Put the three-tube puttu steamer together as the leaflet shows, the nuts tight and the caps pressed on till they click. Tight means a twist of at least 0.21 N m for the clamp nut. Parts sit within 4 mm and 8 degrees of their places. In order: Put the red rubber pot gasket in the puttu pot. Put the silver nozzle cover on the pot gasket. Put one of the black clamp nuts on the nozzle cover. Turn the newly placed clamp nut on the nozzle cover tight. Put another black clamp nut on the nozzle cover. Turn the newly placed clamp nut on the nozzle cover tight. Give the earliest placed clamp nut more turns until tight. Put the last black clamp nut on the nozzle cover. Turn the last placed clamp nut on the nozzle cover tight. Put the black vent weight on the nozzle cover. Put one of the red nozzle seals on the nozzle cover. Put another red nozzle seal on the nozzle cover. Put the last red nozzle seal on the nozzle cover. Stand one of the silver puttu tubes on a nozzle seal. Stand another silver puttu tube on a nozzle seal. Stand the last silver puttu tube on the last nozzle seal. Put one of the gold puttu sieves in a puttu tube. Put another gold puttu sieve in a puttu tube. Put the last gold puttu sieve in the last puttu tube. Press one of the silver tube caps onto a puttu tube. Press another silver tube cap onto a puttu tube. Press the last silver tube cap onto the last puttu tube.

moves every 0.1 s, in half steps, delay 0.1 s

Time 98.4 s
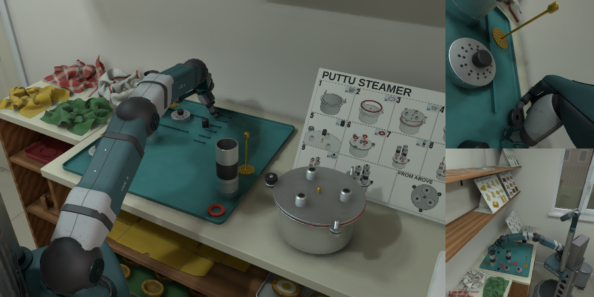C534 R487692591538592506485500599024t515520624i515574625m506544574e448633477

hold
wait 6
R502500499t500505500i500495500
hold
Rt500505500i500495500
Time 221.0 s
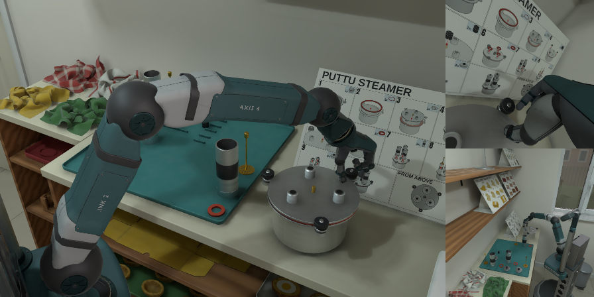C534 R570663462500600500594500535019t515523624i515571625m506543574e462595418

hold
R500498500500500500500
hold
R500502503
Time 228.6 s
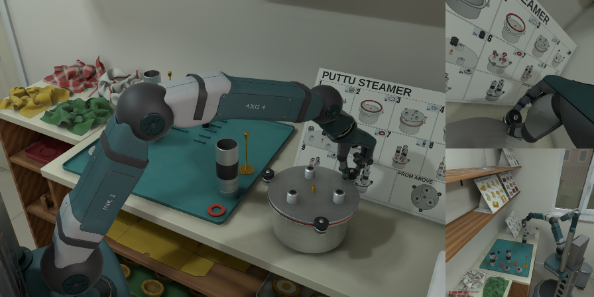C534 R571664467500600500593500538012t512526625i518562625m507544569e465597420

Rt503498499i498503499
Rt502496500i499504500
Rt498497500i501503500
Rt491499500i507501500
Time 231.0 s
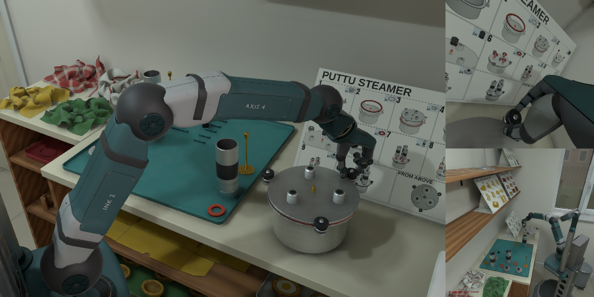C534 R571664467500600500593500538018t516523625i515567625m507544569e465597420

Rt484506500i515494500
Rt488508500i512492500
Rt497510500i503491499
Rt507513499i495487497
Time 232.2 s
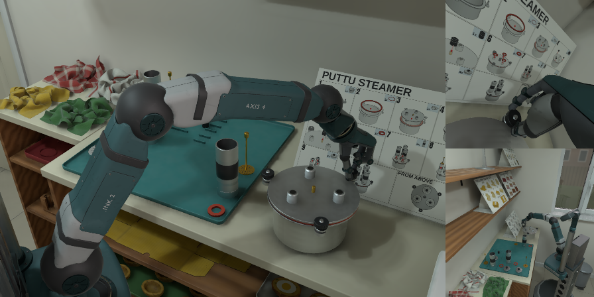C534 R571664467500600500593500538007t504530625i527559626m507544569e465597420

hold
Rt512514497
Rt507516496
Rt503509498i499492497
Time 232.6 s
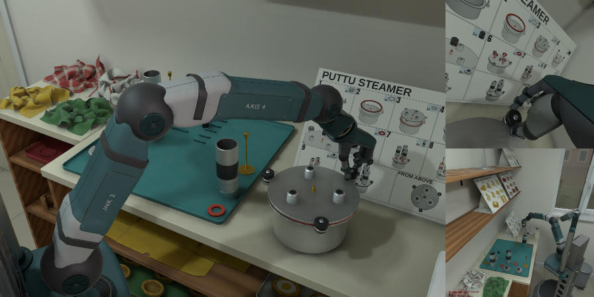C534 R571664467500600500593500538009t506528625i525560626m507544569e465597420

Rt498500499i502501499
Rt497497499i502504499
Rt501496500i499504500
Rt505496500i494504500
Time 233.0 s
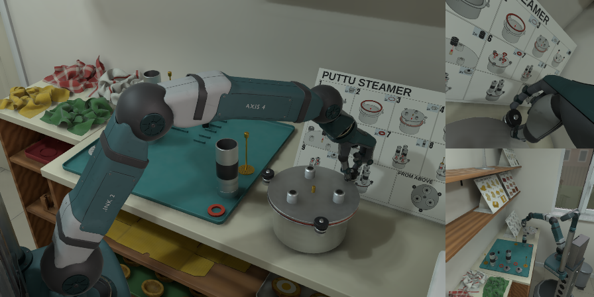C534 R571664467500600500593500537012t503526624i527563625m507544569e465597420

Rt510496500i491504500
Rt509497500i491503500
Rt499501500i501500500m500500501
Rt502502500i498502500m500499504
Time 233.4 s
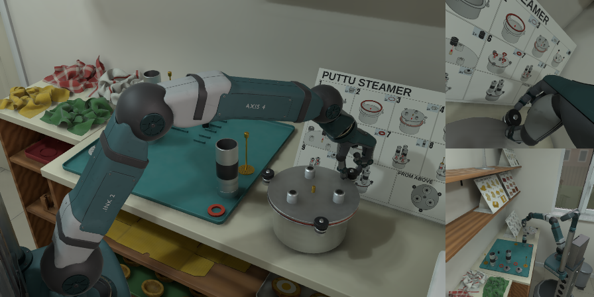C534 R571664467500600500593500537019t513522624i517568625m507544569e465597420

Rt503502500i497502500m500499505
Ri497502500
Ri499501500
R499500498i499500500
hold
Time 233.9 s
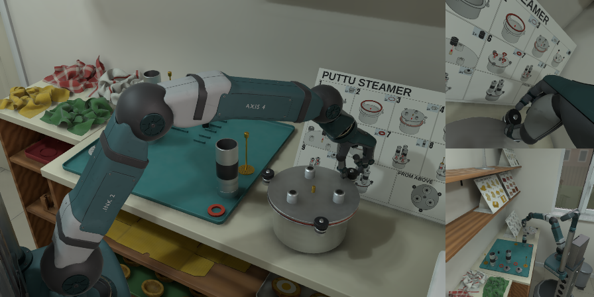C534 R571664467500600500593500537018t515524624i516570625m507543574e465597420

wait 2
Rt500505500i500496500
hold
Rt499500500i500496500
Rt500499500i500496501
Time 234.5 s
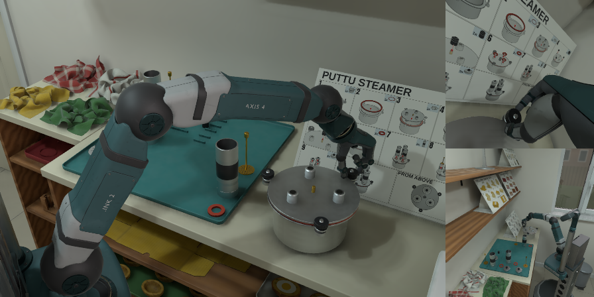C534 R571664467500600500593500537014t515526625i515567625m507543574e464597420

Rt500505499i500498500
R500500500t501512498i501493498m500500497
Rt502517496i502488496
Rt502517495i502486495m500500497
Rt502518495i502485495m500500497
Rm500500497
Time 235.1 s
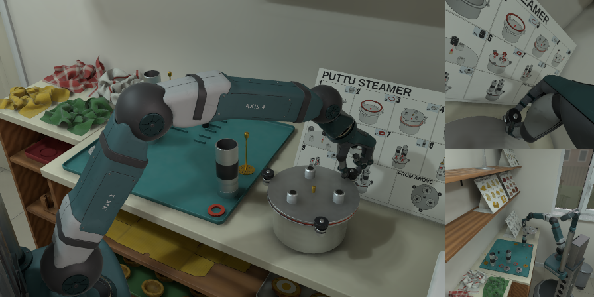C534 R571664467500600500593500537011t515528624i515565625m507543572e464597420

Ri502486496m500500497
Rm500500497
hold
Rm500500497
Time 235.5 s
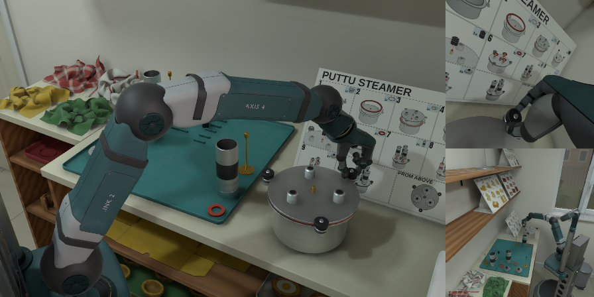C534 R571664467500600500593500538011t515528624i515565625m507544567e464597420

hold
Rm500500497
hold
hold
Rm500501499
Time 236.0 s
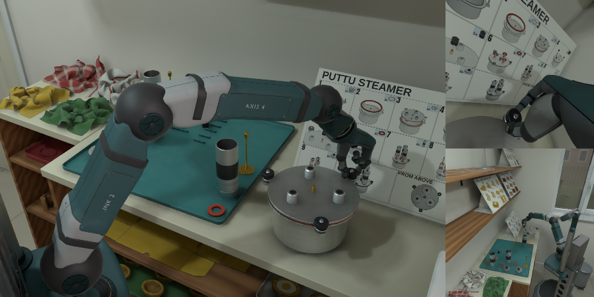C534 R571664467500600500593500538011t515528624i515565625m507544563e464597420

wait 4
Rt501510497i502491497m500500501
Rt500497500i500503500m500500502
Rt498495500i501505500m500500503
Rt493497500i506503500
Rt487502500i512499500m500500502
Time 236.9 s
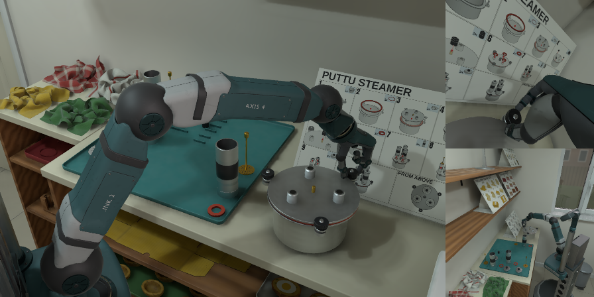C534 R571664467500600500593500537016t514525624i515567625m507544565e464597420

Rt485507500i514494500m500500502
Rt490509500i510492500
Rt499510500i502490499m500500502
Rt508514499i494487497
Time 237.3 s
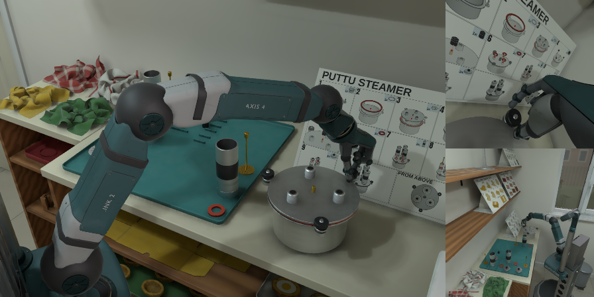C534 R571664467500600500593500537008t498530625i531562625m507544567e465597420

Rt513515498i492485495
Rt514509499i493488496
hold
Rt514510498m500500501
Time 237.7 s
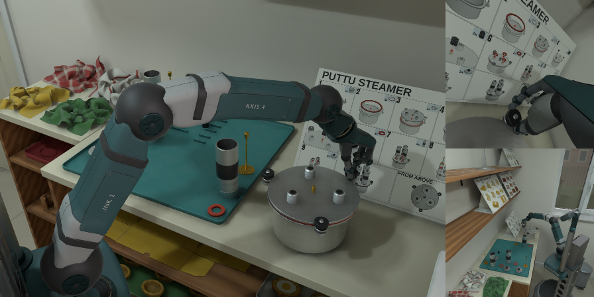C534 R571664467500600500593500537003t502534625i528559625m507544568e464597420

Rt513511497i493488494
Rt514512496
Rt513514495i493487494
Rt513515495
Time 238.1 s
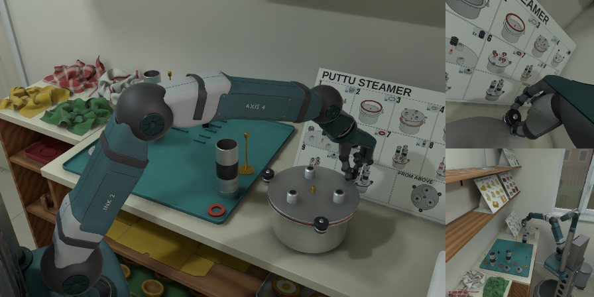C534 R571664467500600500593500537008t506530625i524562625m507544569e465597420

Rt512517495i496485495
Ri498485495
Rt503499500i496502500
Rt501496500i498505500
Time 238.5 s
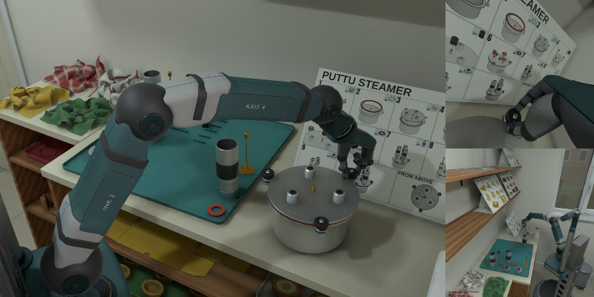C534 R571664467500600500593500537011t514528625i516564625m507544569e464597420

Rt501496499i500505500
Rt497498500i504503500
Rt490501500i510500500
Rt485505500i514495500
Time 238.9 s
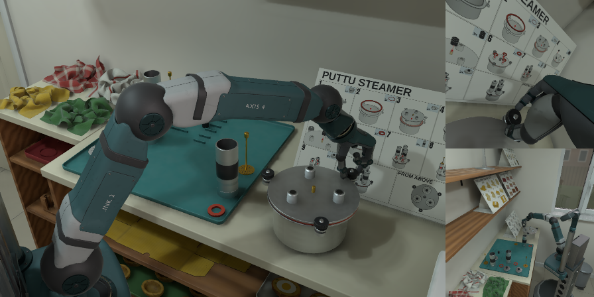C534 R571664467500600500593500538018t512524625i518569625m507544569e464597420

Rt486508500i513493500
Rt494509499i505492499
Rt505512499i497488497
Rt512515498i492485495
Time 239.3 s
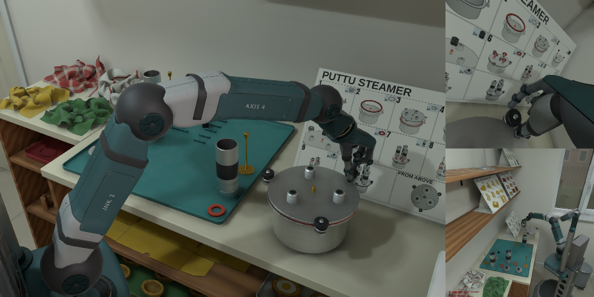C534 R571664467500600500593500537005t498532624i531560625m507544569e464597420

Rt515510499i493488496
hold
Ri493489496
Rt513511498i493488495
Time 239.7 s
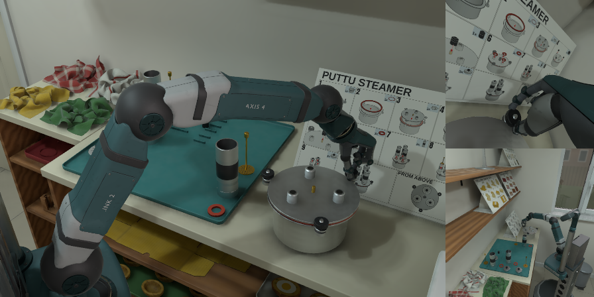C534 R571664467500600500593500537004t503533625i528559625m507544569e464597420

Rt513512497i493488495
Rt514514495i494487494
Rt514515495
Ri496486494
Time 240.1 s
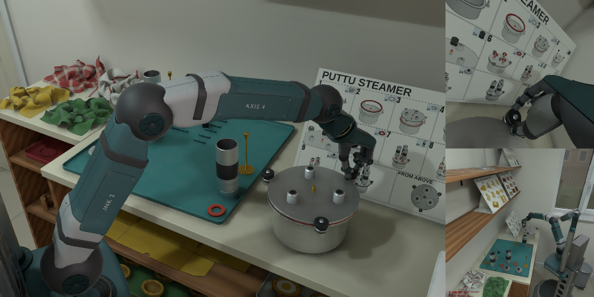C534 R571664467500600500593500538009t507529625i521562625m507544569e464597420

Rt512517495i497485495
Rt505500500i496502500
Rt504498499i498504500
Rt503496499i500506500
